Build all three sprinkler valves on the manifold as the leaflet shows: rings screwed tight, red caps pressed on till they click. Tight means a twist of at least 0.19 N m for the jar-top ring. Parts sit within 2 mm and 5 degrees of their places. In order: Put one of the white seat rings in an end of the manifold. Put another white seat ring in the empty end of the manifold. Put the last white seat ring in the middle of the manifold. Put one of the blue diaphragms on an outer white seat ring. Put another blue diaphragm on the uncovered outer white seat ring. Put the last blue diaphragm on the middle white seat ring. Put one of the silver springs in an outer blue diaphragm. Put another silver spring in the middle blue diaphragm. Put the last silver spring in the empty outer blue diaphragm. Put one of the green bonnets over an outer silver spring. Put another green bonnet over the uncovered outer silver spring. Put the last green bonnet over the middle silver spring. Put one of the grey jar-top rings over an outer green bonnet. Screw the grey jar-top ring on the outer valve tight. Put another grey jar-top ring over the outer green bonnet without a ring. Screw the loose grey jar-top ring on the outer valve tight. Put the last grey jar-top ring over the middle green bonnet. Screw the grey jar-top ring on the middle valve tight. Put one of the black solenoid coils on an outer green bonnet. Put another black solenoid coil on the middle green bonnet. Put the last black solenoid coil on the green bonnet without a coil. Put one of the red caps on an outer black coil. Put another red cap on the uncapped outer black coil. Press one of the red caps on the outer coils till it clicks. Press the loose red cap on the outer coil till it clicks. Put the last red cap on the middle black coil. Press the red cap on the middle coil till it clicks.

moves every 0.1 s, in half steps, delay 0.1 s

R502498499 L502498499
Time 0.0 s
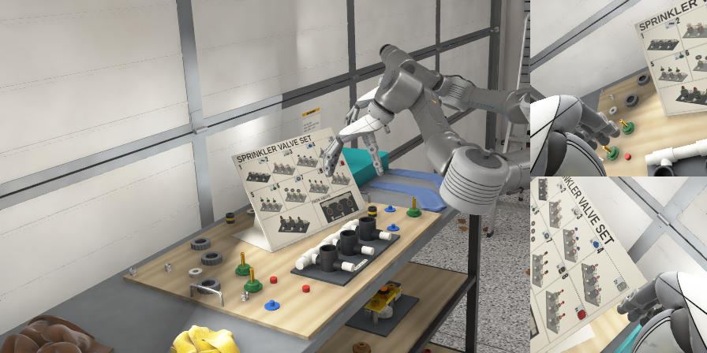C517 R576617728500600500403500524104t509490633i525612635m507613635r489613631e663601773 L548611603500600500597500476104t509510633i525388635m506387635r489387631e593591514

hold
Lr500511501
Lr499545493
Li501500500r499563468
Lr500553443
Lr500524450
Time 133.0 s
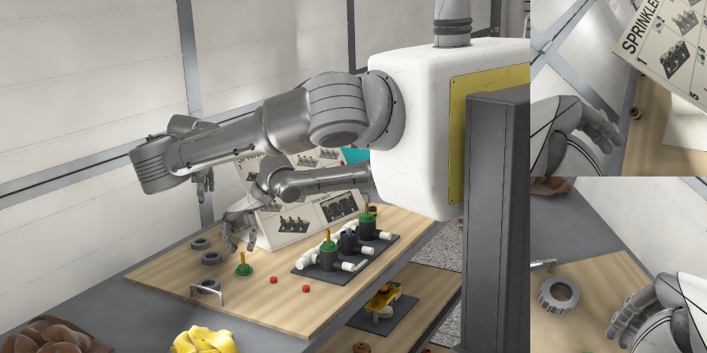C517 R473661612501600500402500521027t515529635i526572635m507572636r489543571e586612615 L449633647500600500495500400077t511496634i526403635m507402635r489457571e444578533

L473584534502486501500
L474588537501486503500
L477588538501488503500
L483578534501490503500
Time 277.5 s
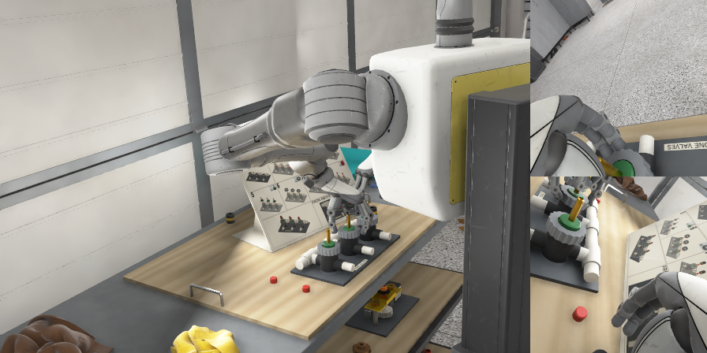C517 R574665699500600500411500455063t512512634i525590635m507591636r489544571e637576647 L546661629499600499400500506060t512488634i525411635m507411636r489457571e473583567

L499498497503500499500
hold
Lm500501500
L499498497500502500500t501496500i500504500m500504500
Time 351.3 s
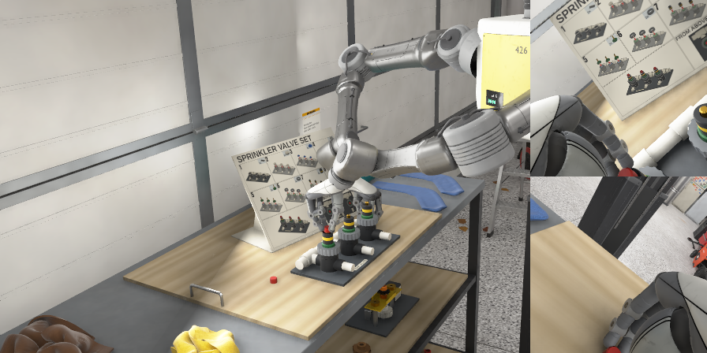C517 R567676682500600500584500446012t516535634i525563635m507563636r489543569e573564746 L530648607500600500572500430011t516465634i526436635m507439635r489453560e595575518

R502484498t500507498r500500497
R503468497t500508498r500500497
R503446493t500508498r500501497
R501430485t500508498i500496499r500501497
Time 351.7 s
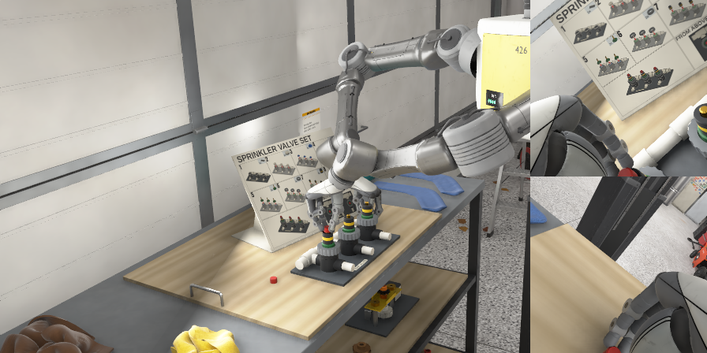C517 R567673682500600500584500446012t516535634i525563635m507563635r489543565e574562747 L530648607500600500572500430011t516465634i526436635m507439635r489453560e595575518

R499424474t500509498m500495498r500501497
R498426464t500510497i499495498
R496428452t500511497m500494498r500501498
R493432440t500510496r500502499
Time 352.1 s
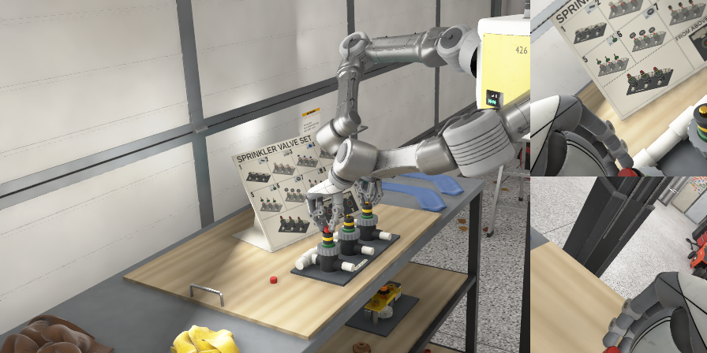C517 R567659677499600500584501446011t516535634i526562635m507563635r489544562e574554748 L530648607500600500572500430011t516465634i526436635m507439635r489453560e595575518

R493438426t500510497e465492471
R492444416t500510497m499494497r500501499
R492456416t500510497
R494470424t500510497
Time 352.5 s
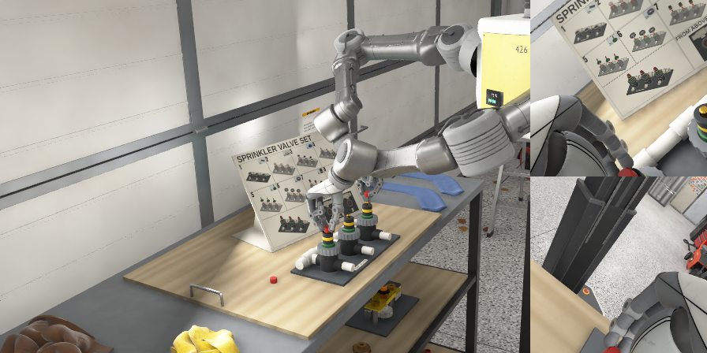C517 R565647665500600500584501446011t516535634i525562635m507563636r489546561e568552743 L530648607500600500572500431011t516465634i526436635m507439635r489453560e595574518

R496484442t500510497
R498494462t500510497m500495498
R500498482t500510497
Rt500510497
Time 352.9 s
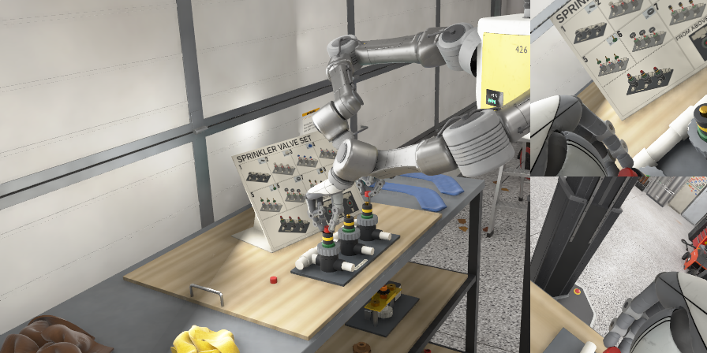C517 R563642650500600501584500446011t516535634i525562635m506562635r489546560e562556737 L530648607500600500572500430011t516465634i526436635m507439635r489453560e595574518

Rt500510498
Rt500510498
R502500500t500511497 Lt500494499i499503499m500502499
R499506506t500511497 Lt500498500i500501500m500501500
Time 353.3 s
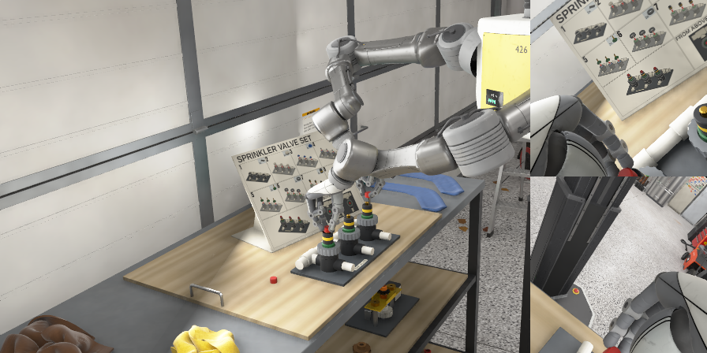C517 R563642650500600500584500446011t516535634i525562635m507562635r489546560e562556736 L530648607500600500572500430011t516465634i526436635m507439635r489453560e595574518

R499510513t500511497 Lt500501500i500499500m500499500
R499514513t499510497
R501516506t499510497 Lt500501500i500499500m500499500
R502516502t499510497 Lt500501500i500499500m500499500
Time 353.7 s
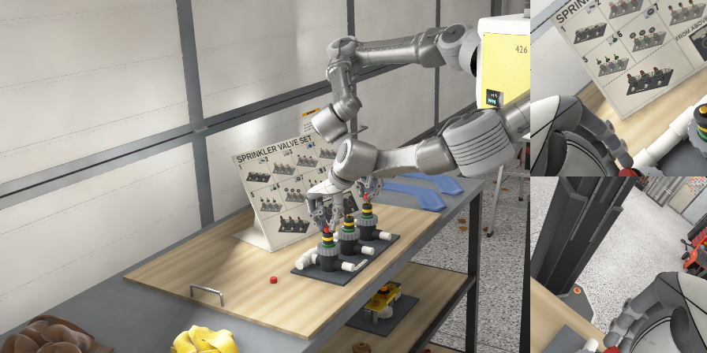C517 R563644652500600500584500446011t516535634i525562635m507562635r489546560e563556737 L530648607500600500572500430014t516466634i526435635m507438635r489453560e595574518

R502512500t499510497 L504494497t500503500i500497500m500497500
R502512500t499510497 L503484497t499505500i500495500m500492500r500501503
R504510499t499510497i499496499 L505474495500500498500m500492500r500503506
R504508499t499510497 L511476485t500501500i500497500r500503507
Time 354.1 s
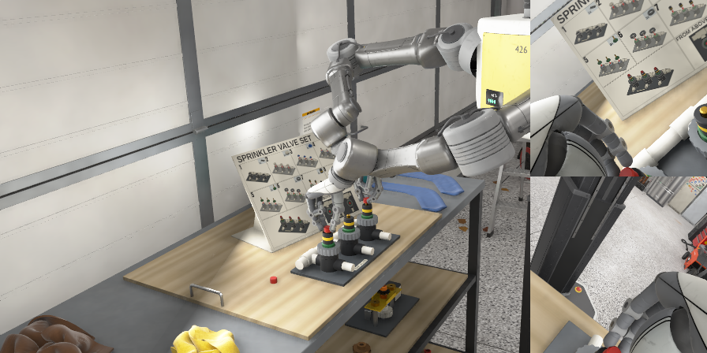C517 R562647652500600500584500446011t516535634i525562635m507562635r489546560e563558737 L530648607500600500572500431018t515468634i526432635m507436635r489453560e595574517

Rt499511497 L515486476r500502507
Rt499510497 L513494475
Rt499510497 L510498481r500500503
Rt499510497 L508500488
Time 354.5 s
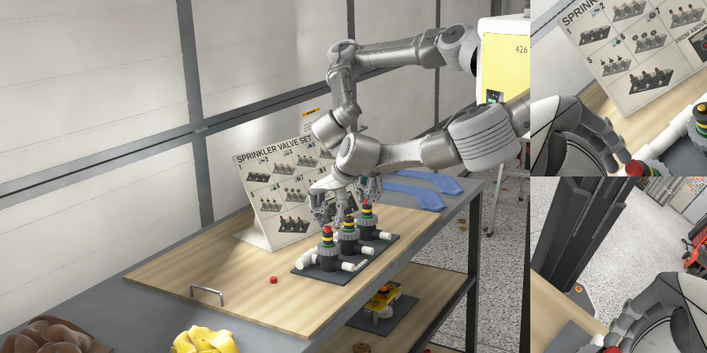C517 R563648652500600500584500446011t516535634i525562635m507562635r489546560e563559737 L532644603500600500572500430025t515470634i526429635m507429635r489457570e597571513

Rt499511497 L505504495
Rt499510497 L504506499
Rt499510497 L502508502
Rt498510497 L502510500
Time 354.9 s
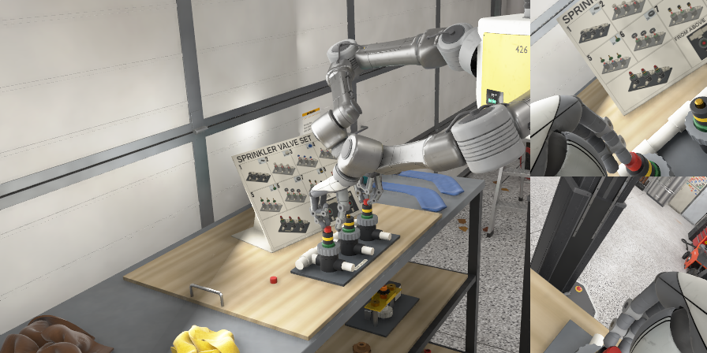C517 R563648652500600500584500446011t516535634i525562635m507562635r489546560e563559737 L532645602501600500572499430025t515470634i526429635m507429635r489456571e598571512

Rt498510497 L503510497
Rt498510497 L503514497i500498501
R502500498t498511497 L503516497
Rt498511497 L503518497i500497501
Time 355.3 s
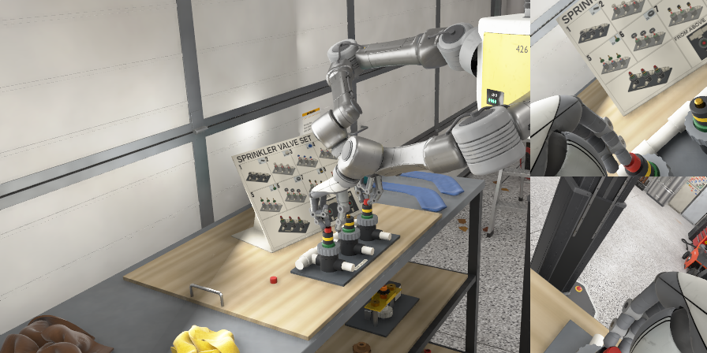C517 R563648652500600500584500446011t516535634i525562635m507562635r489546560e563559737 L532646602500600501572500430024t515470634i526431634m507429635r489456571e598573513

Rt498511497 Li500496501
Rt498511497 L505518495i500495502
Rt498511497
Rt498511497 Li501494502
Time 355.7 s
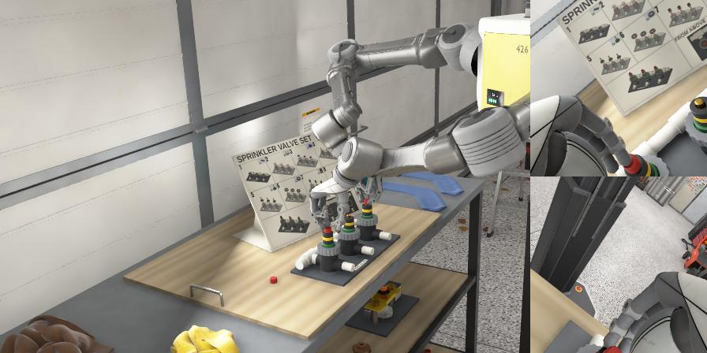C517 R563648652500600500584500446011t516535634i525562635m507562635r489546560e562559737 L532646602500600501572501430024t515470634i525431634m507429635r489456571e598573513

Rt498511497 Li501494502
Rt498511497 Li501493502
Rt498508498i500497499m500496498 L505516495t500502500i501491503m500498500
Rt499503499i500499499m500499499 L505506495t499504500i501487503m500496500e495492503
Rt500499500i500501500m500501500 L501496496496498499500i501486503e493486504
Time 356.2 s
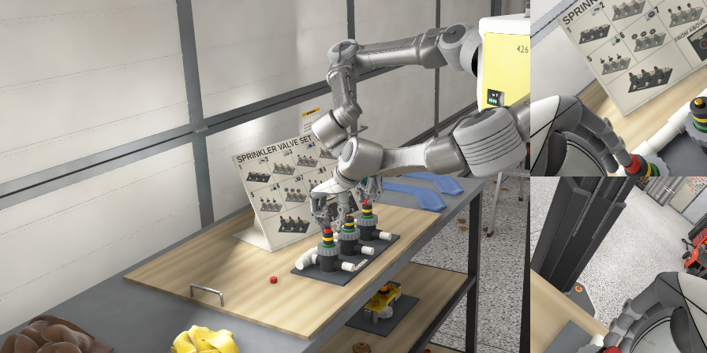C517 R563648652500600500584500446011t516534634i525562635m507562635r489546560e562559736 L532646602500600501572501430026t515471634i525430635m507428635r489456571e598573513

L489496496498494498500i501486502
Rt500499500i500501500m500501500 L477502497498488498500i501491500
Ri500501500m500501500 L456516495498478500500i500502499
R504494499t500497500i500503500m500503500 L437530491498468500500i500507499
